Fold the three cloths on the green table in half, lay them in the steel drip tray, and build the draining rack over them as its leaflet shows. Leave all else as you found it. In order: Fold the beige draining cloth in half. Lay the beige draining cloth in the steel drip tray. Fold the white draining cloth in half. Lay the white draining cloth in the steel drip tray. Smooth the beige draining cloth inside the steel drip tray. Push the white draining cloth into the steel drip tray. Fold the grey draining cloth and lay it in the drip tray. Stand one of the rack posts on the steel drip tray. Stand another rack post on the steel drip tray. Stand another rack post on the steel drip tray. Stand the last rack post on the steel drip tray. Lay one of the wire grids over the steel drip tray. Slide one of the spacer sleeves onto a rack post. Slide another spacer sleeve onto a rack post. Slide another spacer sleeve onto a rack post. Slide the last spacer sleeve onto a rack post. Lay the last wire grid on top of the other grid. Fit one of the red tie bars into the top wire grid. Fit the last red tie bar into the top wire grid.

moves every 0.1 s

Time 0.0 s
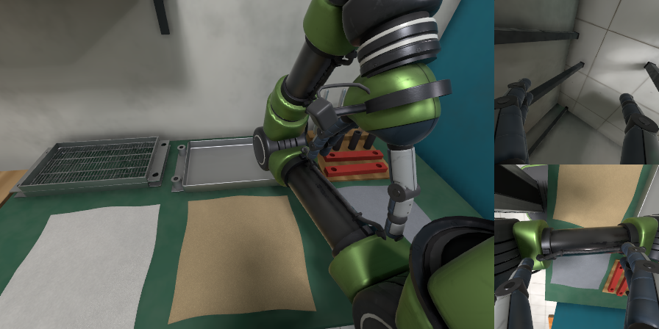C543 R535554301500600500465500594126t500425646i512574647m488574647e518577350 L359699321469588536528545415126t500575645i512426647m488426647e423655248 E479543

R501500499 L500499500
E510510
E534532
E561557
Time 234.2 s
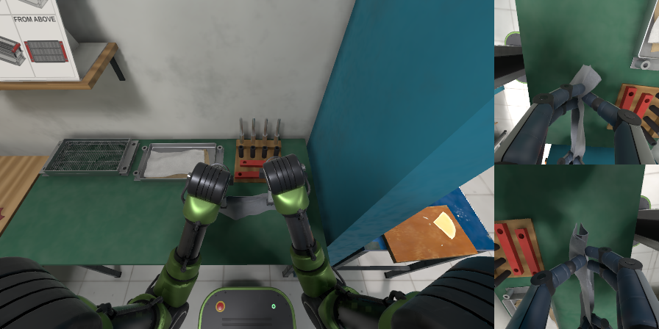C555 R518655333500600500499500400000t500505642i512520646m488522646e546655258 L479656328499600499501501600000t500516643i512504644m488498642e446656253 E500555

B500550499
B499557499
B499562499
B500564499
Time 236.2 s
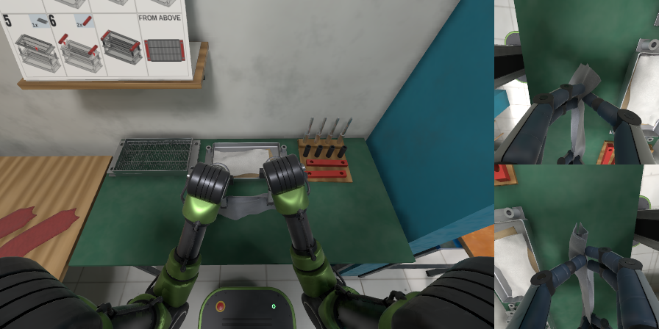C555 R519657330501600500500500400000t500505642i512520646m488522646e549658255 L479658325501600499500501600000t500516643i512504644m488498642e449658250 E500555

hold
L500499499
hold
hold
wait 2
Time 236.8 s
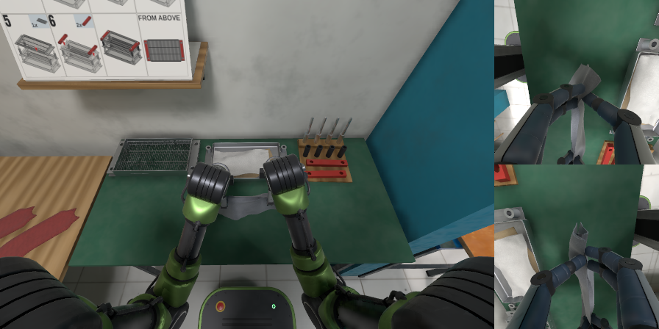C555 R519657330500600500500500400000t500505642i512520646m488522646e549658255 L479658325500600499500501600000t500516643i512504644m488498642e448658250 E500555

R500499504 L500498504
R500498510501500500500 L500497510501500500500
R499497516502500500500 L499496517502500500500
R499496521503500500500 L499496521503500500500
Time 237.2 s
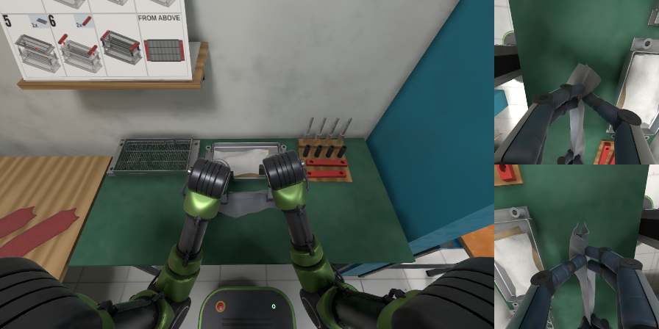C555 R519657333500600501500501400000t500505642i512520646m488522646e548658257 L479658328500600500500500600000t500516643i512504644m488498642e449658252 E500555

R499496525504500500500 L499495525504500500500
R500496529505500500500 L499494529505500500500
R500496533505500500500 L500494533505500500500
R499496536505499500500 L500494536505500500500
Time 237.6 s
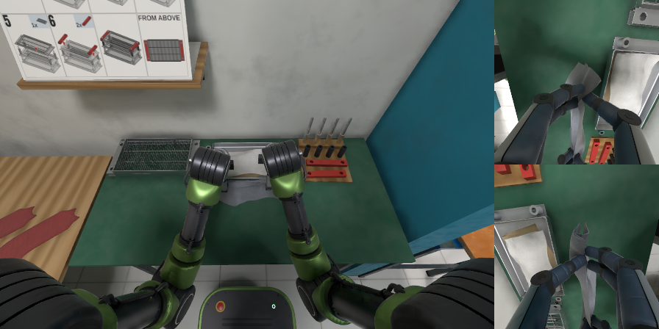C555 R518655344500600506500506400000t500505642i512520646m488522646e546656262 L479656339500600505500495600000t500516643i512504644m488498642e452657258 E500555

R499496538505499500500 L500494539506499500500
R499497540506500500500 L499495541506499500500
R500498542506500500500 L499496542507500500500
R500499543507500500500 L500497543507500500500
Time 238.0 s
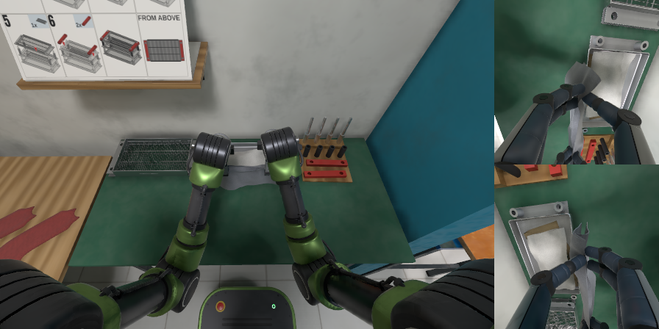C555 R525649359501599511500511401000t500505642i512520646m488521646e550649271 L485649354500599512500488599000t500516643i512504644m488498642e460650267 E500555

R500499545507500500500 L500498544507500500500
R500500545507500500500 L500499545506500500500
R500500546506500500500 L500499546506500500500
R500501546506500500500 L500500546506500500500
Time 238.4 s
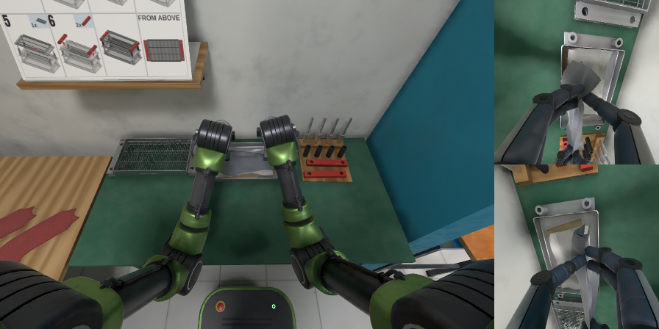C555 R524650375501598518500518402000t500505642i512520646m488521646e548646278 L486649370500598518500482598000t500516643i512504644m488498642e462647275 E500555

R500502545506500500500 L500500545506500500500
R501502543506500500500 L500500543506500500500
R501503540506500500500i500483494 L500500541506500500500
R501503538505500500500 L500501539506500500500
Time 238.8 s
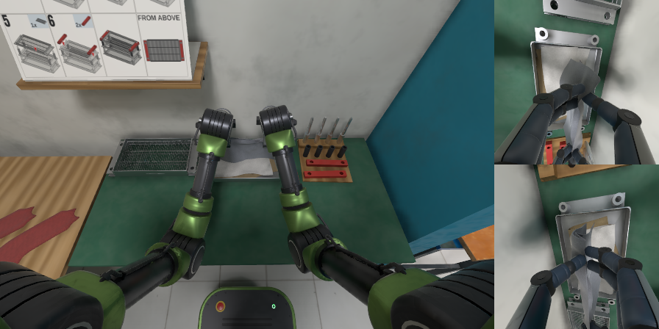C555 R525651390501597524500524403000t500505642i512520646m488521646e547642286 L486649385500597524500476597000t500516643i512504644m488498642e463644283 E500555

R500504536504499500500 L499502536
R500504533504500500500 L499503533504500499500
R501505530 L500504530
R501505526503500500500 L500504526
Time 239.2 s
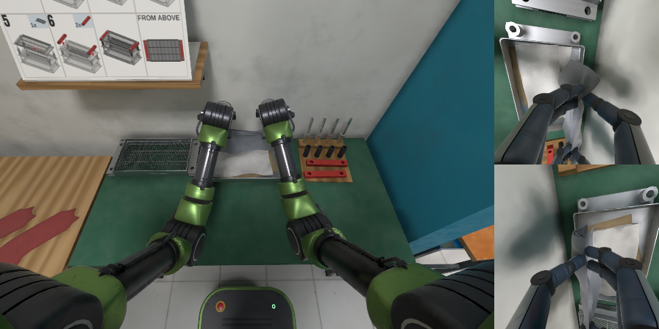C555 R525652402501596527500527404000t500505642i512520646m488521646e546638292 L486651397500596527500473596000t500516643i512504644m488498642e464640289 E500555

R501504521 L500503521502500500500
R500503516 L500503517
R500502509 L500502510502500500500
R500501504501500500500
